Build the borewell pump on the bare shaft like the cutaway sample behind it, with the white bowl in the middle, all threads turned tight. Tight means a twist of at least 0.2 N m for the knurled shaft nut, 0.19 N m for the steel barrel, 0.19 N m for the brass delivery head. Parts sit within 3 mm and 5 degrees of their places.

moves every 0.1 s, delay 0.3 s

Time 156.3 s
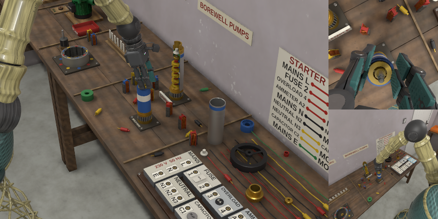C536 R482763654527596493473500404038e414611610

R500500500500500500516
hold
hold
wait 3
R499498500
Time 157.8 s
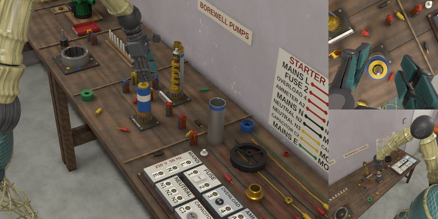C536 R483751653527596493475500403054e413605602

R547498478500490501500
R547498477500490501500
R548498477500489501500
R548499478500489501500e540513461
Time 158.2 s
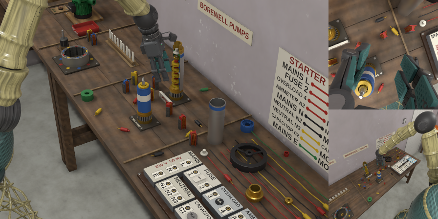C536 R500748646526597496486500401054e427606589

R548498477500489501500e539516459
R548498477500488501500e535518461
R547498478500488500500e534520462
R547498478500489500500
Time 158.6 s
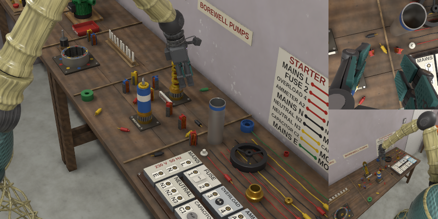C536 R518748637524597500500500400054e445611572

R547500478500489501500
R548503478500488501500
R547508479500488501500
R546513479500488501500e531535475
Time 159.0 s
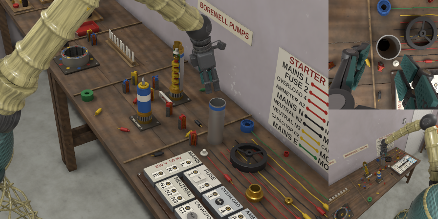C536 R542747625521598504520500402054e461620555

R544518479499488500500e530537479
R543522480499489500500
R541526482500489500500
R539529483500489500500
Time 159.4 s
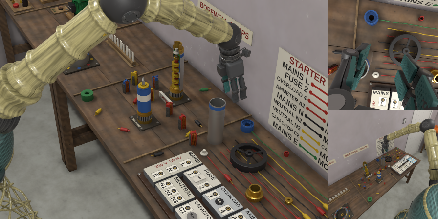C536 R562750615518598508538500407054e475634542

R538531483500490500500
R537532484500490501500
R536534485499490500500
R535535486499491500500
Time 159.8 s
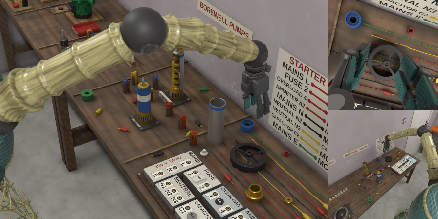C536 R579760608515598509552500414054e486651537

R530536490500492500500e517545507
R524538493500494499500e515543508
R516538499500497499500
R509535503
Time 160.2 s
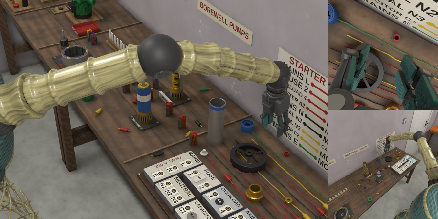C536 R597776599511599510565500424054e496670539

R504526505
R501516505
R499507504
R499502501
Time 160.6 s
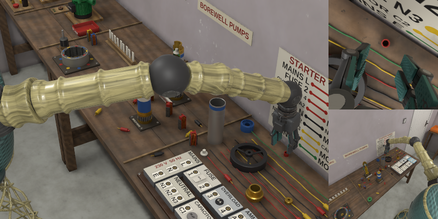C536 R606793597510599511570501428054e501687543

hold
hold
hold
hold
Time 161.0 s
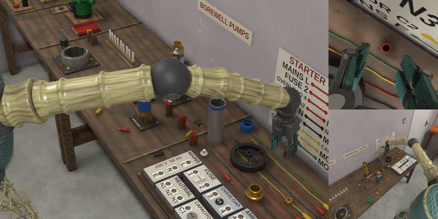C536 R606798598511599511570500428054e502690545

R499499501
R499498502
hold
hold
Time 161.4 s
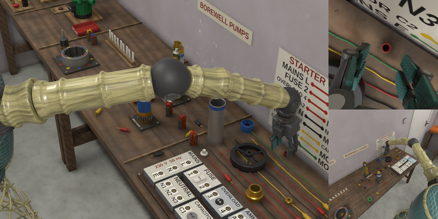C536 R606798598511599511569500428054e501690545

hold
R499509499500500500478
R499518499
R500520500
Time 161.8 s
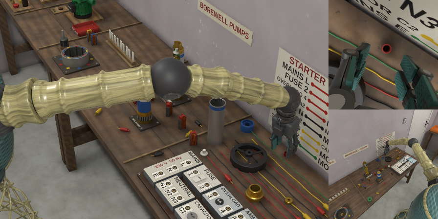C536 R606798598511599511569500428054e501690545

R501515502
R500507502
hold
hold
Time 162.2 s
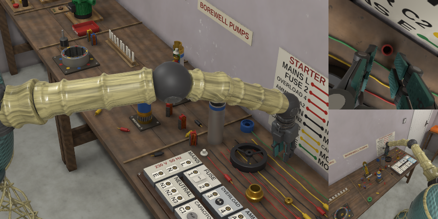C536 R607805598511599511569500428032e502694546

hold
R500499500
R500499500500500500468
hold
hold
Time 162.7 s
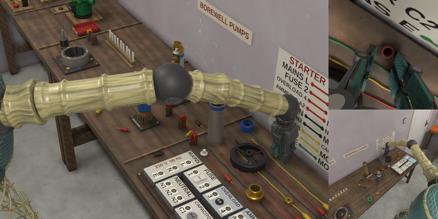C536 R607806598511599511569500428032e502695547

hold
R499492500
R499480500
R499468501
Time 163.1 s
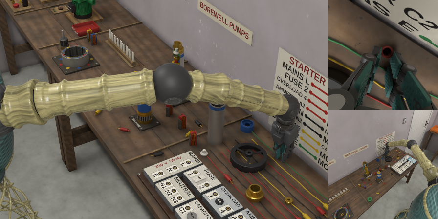C536 R607806598511599511569500428018e502696547

R498459501
R494456502e494473490
R486456505e492468487
R476460510e489463487
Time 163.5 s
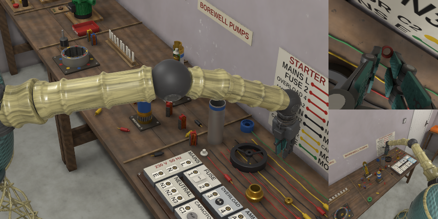C536 R607798598511599511569500428017e502691546

R465465515e486460488
R458469518e484459489
R455471518e482460489
R454472518e482462492
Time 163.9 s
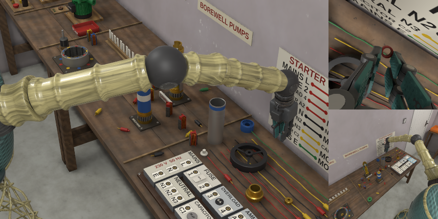C536 R601780600511599511569500428017e498676540

R455474518e482465495
R455474519e481466497
R454474519e480467498
R454474518e480469499
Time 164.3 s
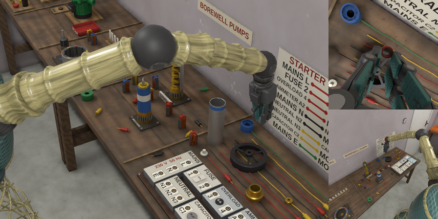C536 R582768608512599511569500428017e490658536

R454473518e479469500
R453475519e479471501
R452478520e479472503
R451482520e479474505
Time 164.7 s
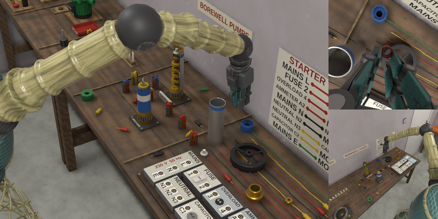C536 R566758615512599511569500428017e481643535

R451485520e479475507
R450489520e479477510
R450492520e479478511
R449496520e480480513
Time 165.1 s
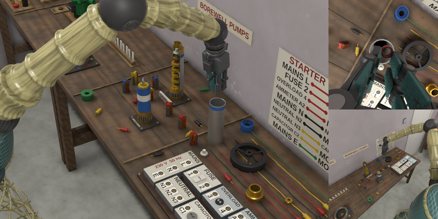C536 R543747624512599511569500428017e472631536

R448498521e480481516
R449499521e480482517
R449499520e480483518
R449500520e479484519
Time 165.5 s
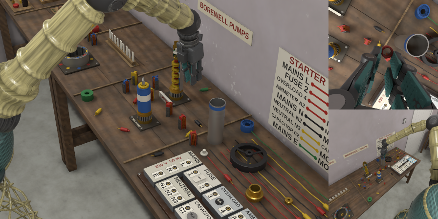C536 R521743633511599511569500428017e462621541

R449500520e478485520
R451500519e479486520
R455500518e481488519
R462504515e484492519
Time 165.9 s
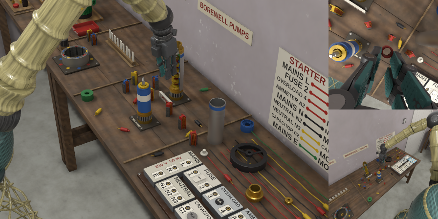C536 R499743642512599511569500428017e452613550

R471511512e489496520
R480516508e496500518
R491517504e501503514
R498513501e503503509
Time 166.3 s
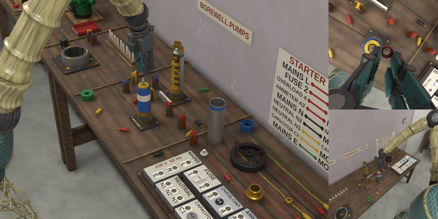C536 R481743649512599511569500428017e443607559

Re502502503
hold
R499500500
R499500500
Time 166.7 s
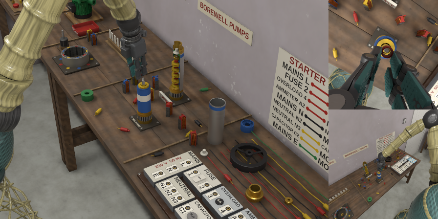C536 R474751652511599511569500428017e442607566

R500503499
R500507498
R499511498
R499513499
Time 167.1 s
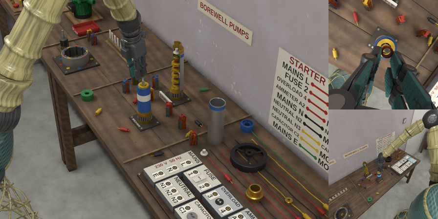C536 R474751652511599511569500428017e442608566

R500512500
R500511501
R500511500
R499511500
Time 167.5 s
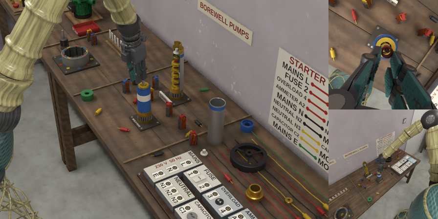C536 R474754651511599511569500428017e443609569

R499509500
hold
hold
hold
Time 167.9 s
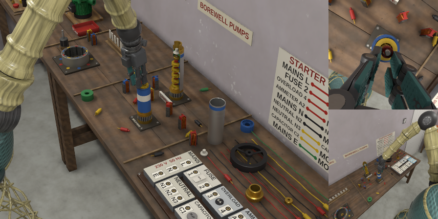C536 R474760651511599511569500428018e444610573

R499501500499500500540
R499501500499500500540
R499501500500499500540
R500499500500499500530
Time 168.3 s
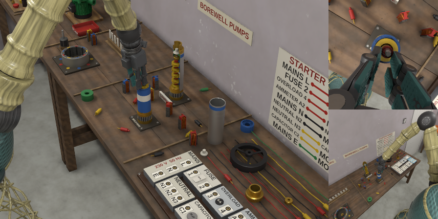C536 R474761651511599511569500428017e444610574

R500499500500500500500
hold
R500494500e502499492
R500482500
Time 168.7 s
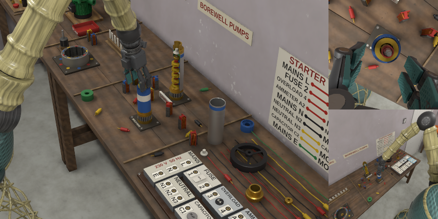C536 R474761651511599511570500428066e444610575

R503474501
R508472503500501500500
R517478508499502501500
R528488513
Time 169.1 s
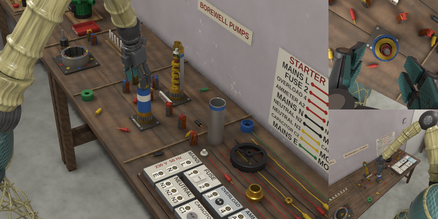C536 R474756651511599511570500428066e444609571

R539496516499502501500e524517502
R546497518499503501500
R549499518499504501500
R550501516499503501500
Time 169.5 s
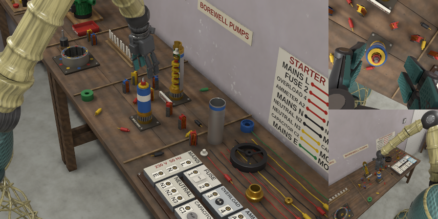C536 R484748655510599510568500427066e446610566

R550506511499503501500e527526508
R551511504499504501500e527527506
R550515497499504501500e525526505
R548518492499504501500e524526503
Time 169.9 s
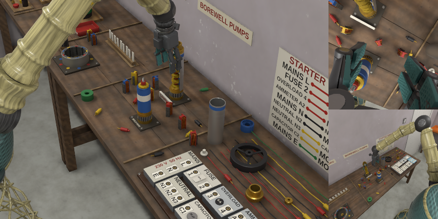C536 R503748661509599507565500424066e458620569

R546521489499504501500e524527502
R545523487499504501500e523528501
R545524486499503501500e522529501
R545524485499503501500e521530501
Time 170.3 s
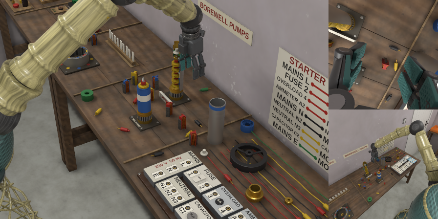C536 R527755660506600505560500420066e469632571

R544523485499504501500e520531502
R544523485499504501500e520533502
R545523485499504501500e519535503
R545524486499503500500e518536505
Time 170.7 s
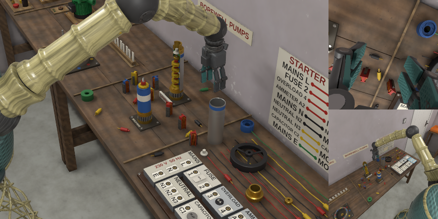C536 R547765653503600503556501417066e480645572

R543526486499503500500e517538506
R539527487499503501500e516540507
R531530490
R521533494
